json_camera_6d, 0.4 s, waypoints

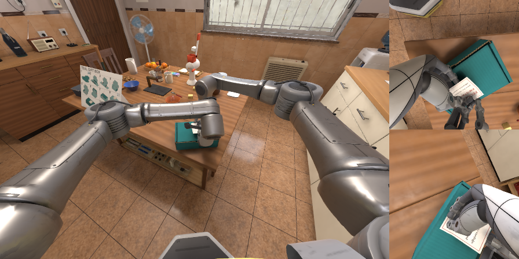R 17 -44 751, -58 58 57, 81 35 46, 3, tips 17 40 134, 25 60 135, 6 59 134, -11 43 71. L 31 7 673, -9 -42 90, -4 -90 -42, 26, tips 15 -29 134, 25 -72 136, 7 -70 135, -11 -43 71. Base. Head -5 44. Camera 592, 0 -71 -70
{"right": {"position": [0.017, -0.044, 0.751], "rotation": [-0.072, -0.733, 0.677, 0.815, 0.348, 0.464], "gripper": 0.003, "thumb": [0.017, 0.040, 0.134], "index": [0.025, 0.060, 0.135], "middle": [0.006, 0.059, 0.134], "ring": [-0.011, 0.043, 0.071]}, "left": {"position": [0.031, 0.007, 0.673], "rotation": [-0.996, 0.068, -0.063, -0.035, -0.905, -0.424], "gripper": 0.026, "thumb": [0.015, -0.029, 0.134], "index": [0.025, -0.072, 0.136], "middle": [0.007, -0.070, 0.135], "ring": [-0.011, -0.043, 0.071]}, "base": [0.000, 0.000, 0.000], "head": [-0.085, 0.775]}

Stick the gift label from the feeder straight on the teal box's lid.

{"right": {"position": [0.017, -0.041, 0.755], "rotation": [-0.072, -0.733, 0.677, 0.813, 0.349, 0.465], "gripper": 0.006, "thumb": [0.017, 0.040, 0.134], "index": [0.025, 0.062, 0.135], "middle": [0.007, 0.064, 0.136], "ring": [-0.011, 0.043, 0.071]}, "left": {"position": [0.027, 0.031, 0.640], "rotation": [-0.996, 0.061, -0.068, -0.025, -0.900, -0.435], "gripper": 0.036, "thumb": [0.015, -0.029, 0.134], "index": [0.025, -0.072, 0.136], "middle": [0.007, -0.092, 0.137], "ring": [-0.011, -0.043, 0.071]}, "base": [0.000, 0.000, 0.000], "head": [-0.085, 0.775]}
